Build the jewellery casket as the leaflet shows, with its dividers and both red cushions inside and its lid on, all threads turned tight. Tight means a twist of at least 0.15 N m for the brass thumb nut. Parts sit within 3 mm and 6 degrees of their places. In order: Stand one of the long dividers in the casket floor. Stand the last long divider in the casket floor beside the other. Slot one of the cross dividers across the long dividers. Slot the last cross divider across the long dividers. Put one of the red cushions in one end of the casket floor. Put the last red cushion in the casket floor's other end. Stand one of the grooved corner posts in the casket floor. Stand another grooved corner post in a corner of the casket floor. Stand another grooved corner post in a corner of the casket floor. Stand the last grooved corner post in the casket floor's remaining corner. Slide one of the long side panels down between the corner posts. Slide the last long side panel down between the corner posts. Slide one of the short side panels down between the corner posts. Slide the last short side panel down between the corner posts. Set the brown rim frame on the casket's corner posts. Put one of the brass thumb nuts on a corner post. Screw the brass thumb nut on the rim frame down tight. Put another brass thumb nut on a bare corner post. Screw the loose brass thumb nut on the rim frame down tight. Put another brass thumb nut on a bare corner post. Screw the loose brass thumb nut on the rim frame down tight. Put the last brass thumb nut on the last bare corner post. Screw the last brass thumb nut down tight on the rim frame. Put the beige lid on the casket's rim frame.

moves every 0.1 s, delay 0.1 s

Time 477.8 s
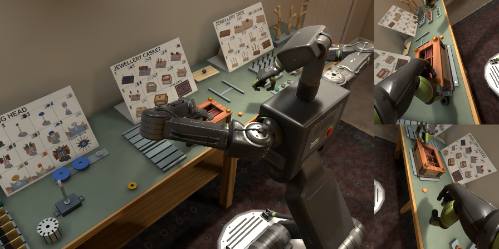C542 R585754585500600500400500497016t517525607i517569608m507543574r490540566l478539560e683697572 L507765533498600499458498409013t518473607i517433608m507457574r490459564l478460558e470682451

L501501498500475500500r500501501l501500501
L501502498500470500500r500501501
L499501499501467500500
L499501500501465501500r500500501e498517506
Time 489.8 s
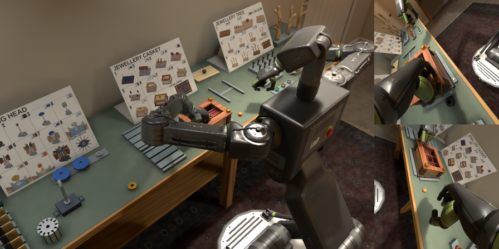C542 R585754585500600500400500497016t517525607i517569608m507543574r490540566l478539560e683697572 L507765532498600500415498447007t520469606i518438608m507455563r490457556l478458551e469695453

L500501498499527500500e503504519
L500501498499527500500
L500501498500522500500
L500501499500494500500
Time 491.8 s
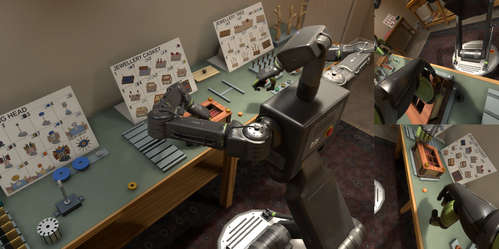C542 R586754585500600500400500497016t517525607i517569608m507543574r490540566l478539560e683697572 L507764532498600500400498502007t522469607i518437608m507455563r490457556l478458551e472699466

L499501499500505500500
L499501499500505500500t496485492i504517489
L499501498500505500500
L499501498500505500500
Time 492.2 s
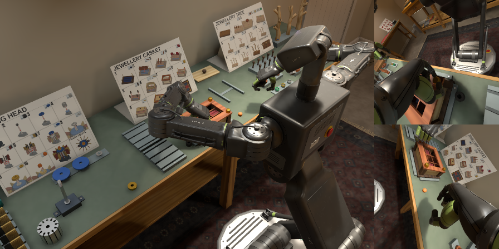C542 R586754585500600500400500497016t517525607i517569608m507543574r490540566l478539560e683697572 L507764532498600500400498509007t522468607i518437608m507455563r490457556l478458551e473699467

L499501499500505500500
L499501499500505500500t494485492e502495506
L499501499500508500500
L499501499500511500500
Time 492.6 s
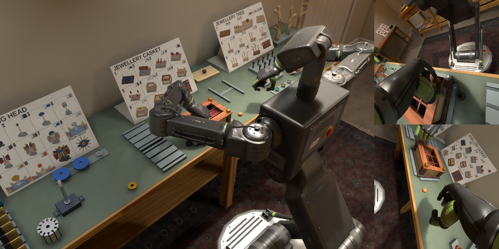C542 R586754585500600500400500497016t517525607i517569608m507543574r490540566l478539560e683697572 L507764532498600500402498518007t522468607i518437608m507455563r490457556l478458551e474698470

L499501499500510500500
L499501501500507500500
L500501501500505500500
L500501501500504500500
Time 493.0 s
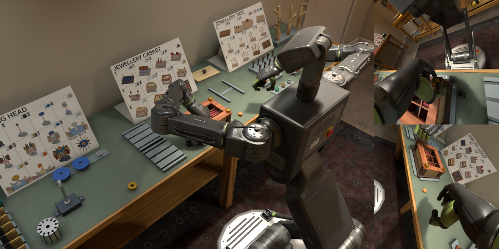C542 R585754585500600500400500497016t517525607i517569608m507543574r490540566l478539560e683697572 L507764532498600499404498528006t521468607i518438608m507455563r490457556l478458551e475699472

L500501502500504500500
L500501502500505500500
L500501502501506500500
L500501502501506500500
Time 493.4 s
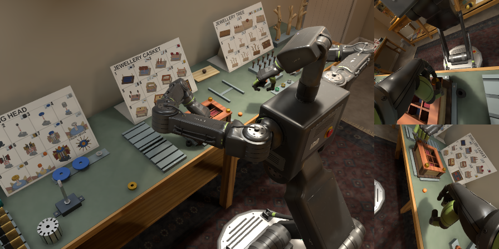C542 R585754585500600500400500497016t517525607i517569608m507543574r490540566l478539560e683697572 L507764532498600499406499534006t521467606i518438608m507455563r490457556l478458551e475699474

L500501502500504500500
L500501502500502500500
hold
Lt493487492i504517489
L500501499500500500500
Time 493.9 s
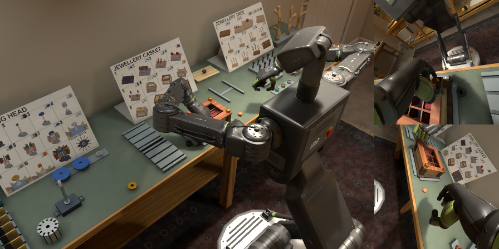C542 R586754585500600500400500497016t517525607i517569608m507543574r490540566l478539560e683697572 L507764532498600499407499538006t522467606i518438608m507455563r490457556l478458551e476699475

hold
hold
R500500499
L500501499
hold
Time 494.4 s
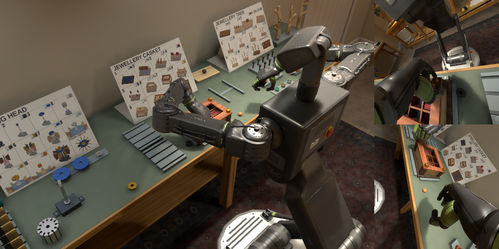C542 R586754585500600500400500497016t517525607i517569608m507543574r490540566l478539560e683697572 L507764531498600499407499538006t520468606i518438608m507455563r490457556l478458551e476699474

hold
hold
L500501499
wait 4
Lt497492496i502510494
Lt500499500i500501500
Lt500502500i500498500
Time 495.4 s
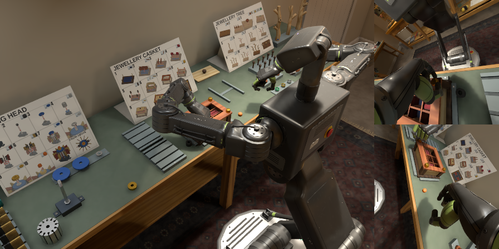C542 R586754585500600500400500497016t517525607i517569608m507543574r490540566l478539560e683697572 L507764531498600499407499537006t519468607i518438608m507455563r490457556l478458551e475699474

Lt500505501i500496500
Lt499506501i499493500m500501502r500501502l500501501
Lt498506501m500501506r500502503l500502504
Lt498503499m500502507r500502507l501503504
